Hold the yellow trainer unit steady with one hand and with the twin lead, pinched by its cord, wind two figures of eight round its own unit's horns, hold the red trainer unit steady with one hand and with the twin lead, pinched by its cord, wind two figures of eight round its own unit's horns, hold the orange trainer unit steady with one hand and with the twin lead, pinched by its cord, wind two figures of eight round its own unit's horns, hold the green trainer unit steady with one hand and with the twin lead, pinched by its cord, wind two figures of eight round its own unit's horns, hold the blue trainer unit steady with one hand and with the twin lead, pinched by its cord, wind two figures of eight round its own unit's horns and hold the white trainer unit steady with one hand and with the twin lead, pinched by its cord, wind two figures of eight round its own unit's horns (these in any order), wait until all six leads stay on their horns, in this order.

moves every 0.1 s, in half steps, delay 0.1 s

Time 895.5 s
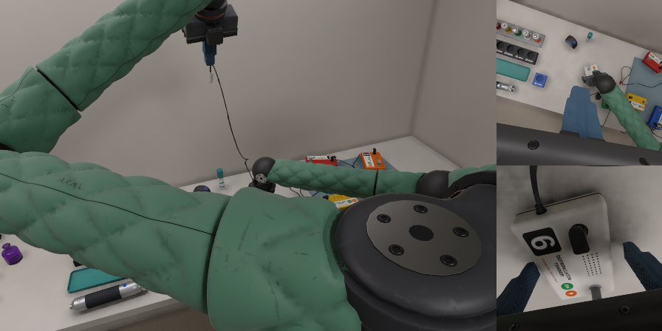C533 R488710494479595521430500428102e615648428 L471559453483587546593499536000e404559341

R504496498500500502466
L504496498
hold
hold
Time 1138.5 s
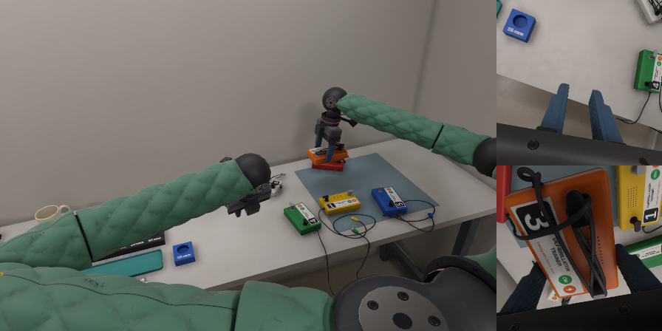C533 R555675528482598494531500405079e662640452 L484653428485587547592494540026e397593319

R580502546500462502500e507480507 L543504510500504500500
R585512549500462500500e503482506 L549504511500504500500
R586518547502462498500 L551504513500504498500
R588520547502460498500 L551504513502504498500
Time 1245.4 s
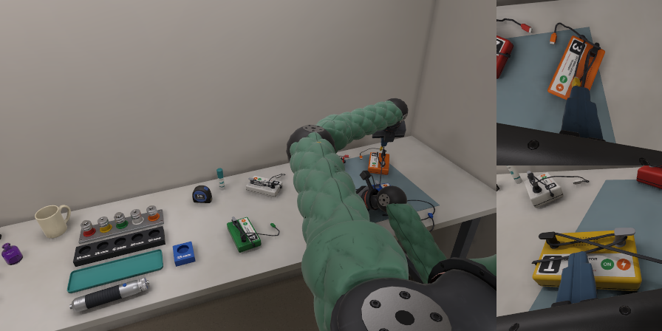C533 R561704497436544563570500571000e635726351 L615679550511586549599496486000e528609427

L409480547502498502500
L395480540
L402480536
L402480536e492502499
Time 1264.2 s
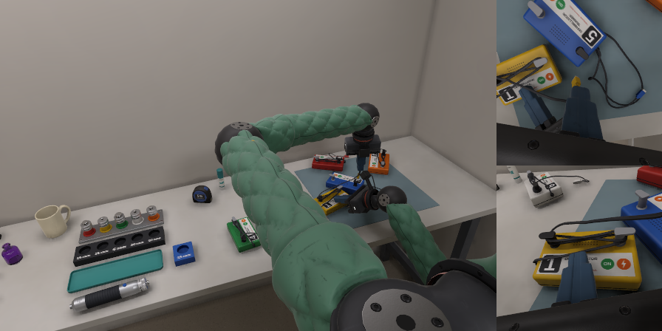C533 R561704497436544563570500571000e635726351 L585682506506599508600495494000e486600421

R534434463e463500486 L521564470488500501500
R543414452 L513548473
R553422437 L499532466504500498500
R562442426 L493518455508500499500
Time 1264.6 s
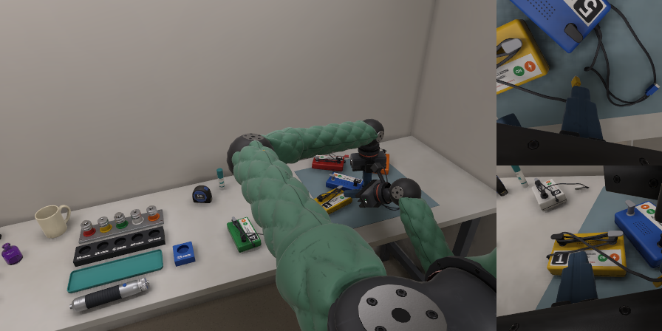C533 R568693490437545563570500571000e631726347 L589695501505600500600495495000e492609422

R564460420e542508458 L487506450508500499500
R569468417e551508451 L486502444508500499500
R569470417e552508447 L478502441510500499500
R564472420e545506448 L472506437512500497500
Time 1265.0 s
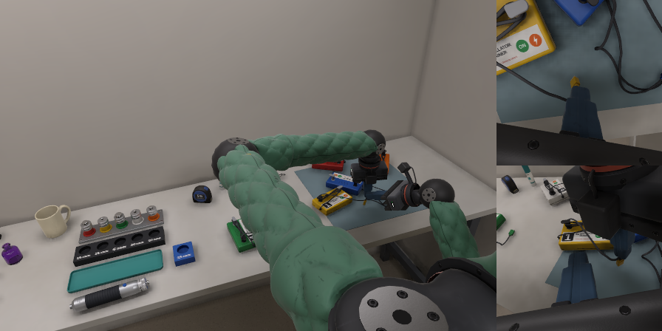C533 R583683472437546563570500571000e639728337 L587698490506600507600494495000e483609419

R555476429e541504456 L459516431512500497500
R547480438 L445524426512500497500
R535484453 L448524434510500497500
R528486465502500500500 L459520448508500499526
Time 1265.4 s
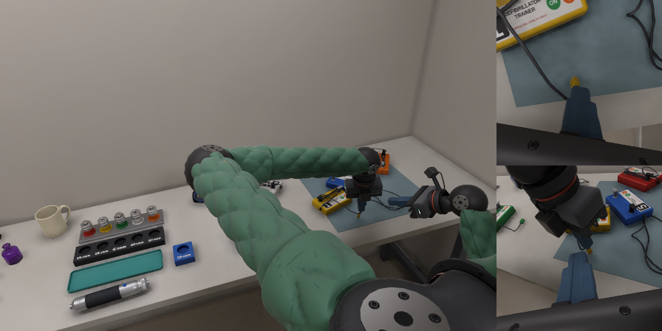C533 R595678458437546563570500571000e648729325 L577702476508598517600493494000e468609412

R516492480 L479512470
L493504489502500500500
hold
hold
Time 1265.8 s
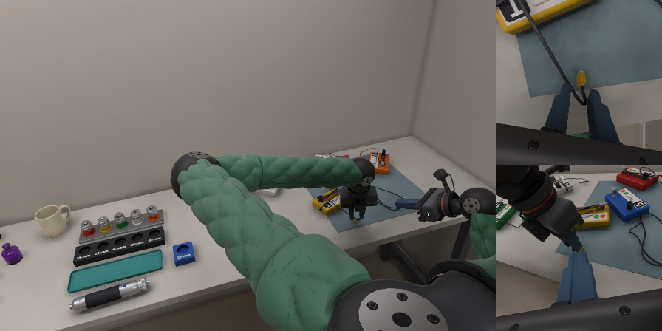C533 R597677454437545563570499571000e650729321 L573704471509598520600492494026e461610408

hold
hold
hold
hold
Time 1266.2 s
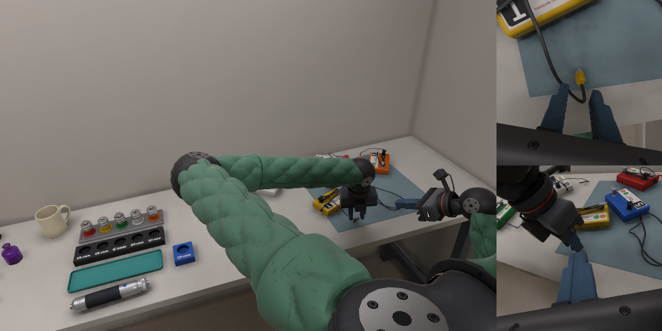C533 R597677454437545563570499571000e650729321 L573704471509598520600492494026e461610408

hold
L498498498
R502498500
hold
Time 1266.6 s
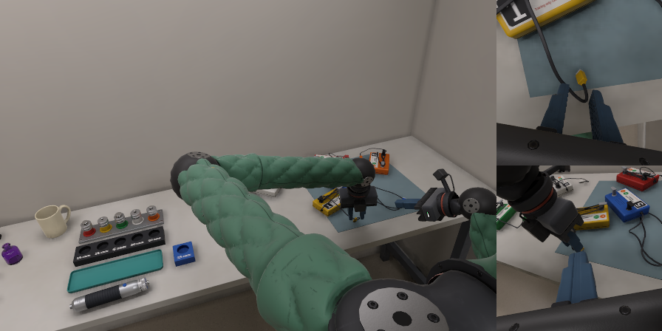C533 R597677454437545563570499571000e650729321 L573704471509598520600492494026e461610408

R500498498
hold
hold
hold
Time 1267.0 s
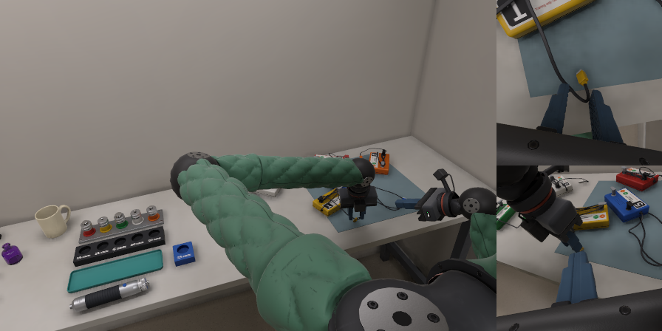C533 R597677455437545563570499571000e650729321 L573704471509598520600492494026e461610408

hold
hold
hold
hold
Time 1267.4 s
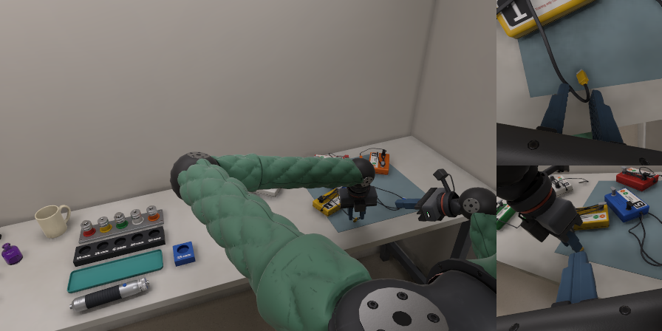C533 R597677455437545563570499571000e650729321 L573704471509598520600492494026e461610408

L500484498500500500507
L500472498500500500514e500484502
L500466498
L500468498
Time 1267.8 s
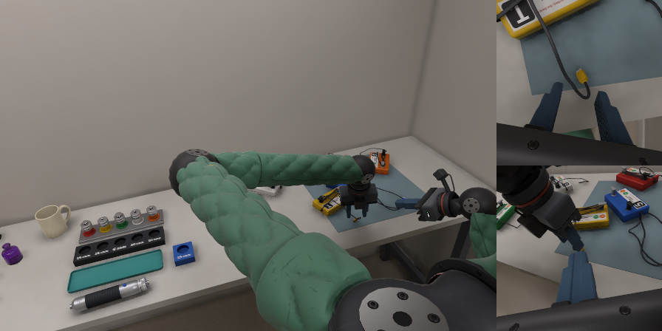C533 R597677455437545563570499571000e650729321 L573701471509598520600492494040e460609408

L500480498
hold
hold
hold
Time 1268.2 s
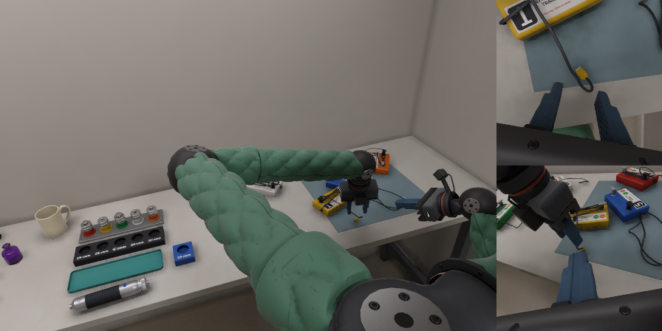C533 R597677455437545563570499571000e650728321 L573697471509598520600492494040e460606408

hold
hold
hold
hold
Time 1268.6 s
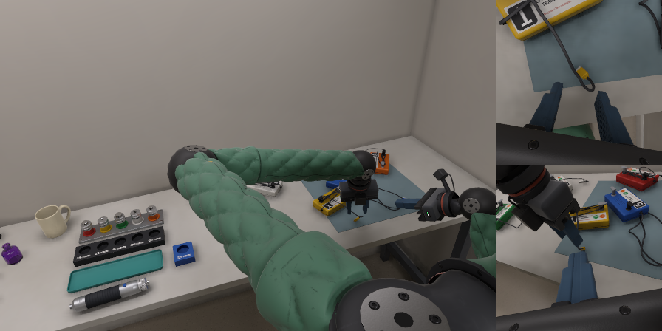C533 R597677455437545563570499571000e650728321 L573698471509598520600492494040e460606408

hold
hold
hold
hold
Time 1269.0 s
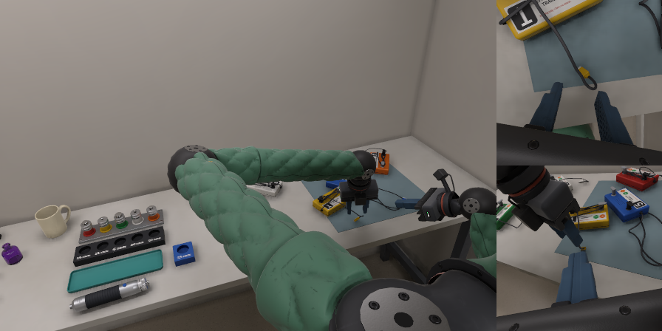C533 R597677455437545563570499571000e650728321 L573698471509598520600492494040e460606408

hold
hold
hold
hold
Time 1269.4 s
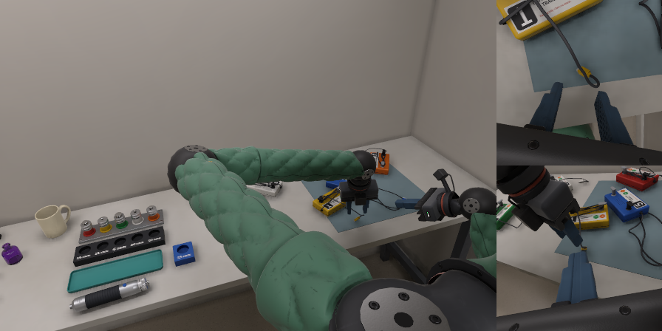C533 R597677455437545563570499571000e650728321 L573698471509598520600492494040e460606408

hold
hold
hold
hold
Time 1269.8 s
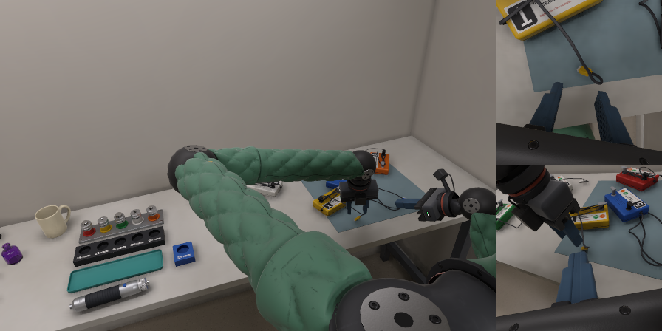C533 R597677455437545563570499571000e650728321 L573698471509598520600492494040e460606408

hold
hold
hold
hold
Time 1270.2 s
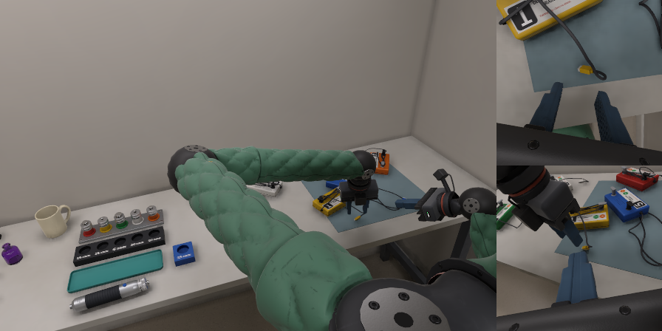C533 R597677455437545563570499571000e650728321 L573698471509598520600492494040e460606408

hold
hold
hold
hold
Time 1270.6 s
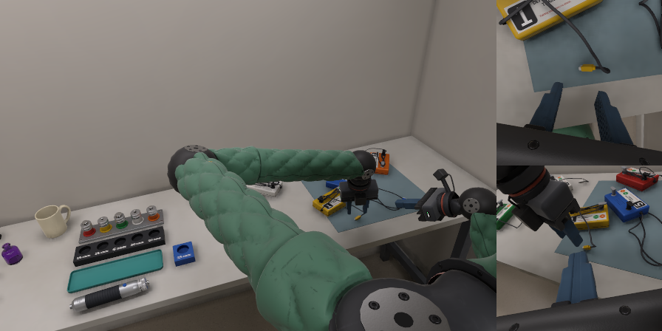C533 R597677455437545563570499571000e650728321 L573698471509598520600492494040e460606408

hold
hold
hold
hold
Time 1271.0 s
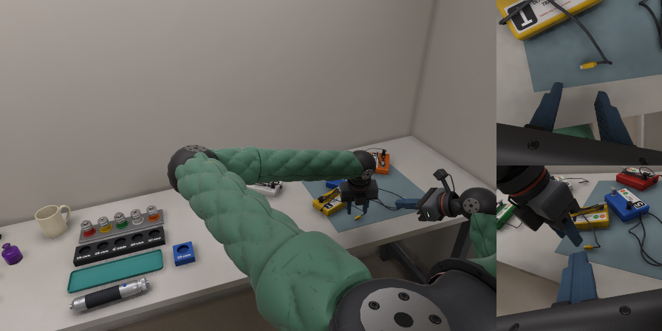C533 R597677455437545563570499571000e650728321 L573698471509598520600492494040e460606408

hold
hold
hold
hold
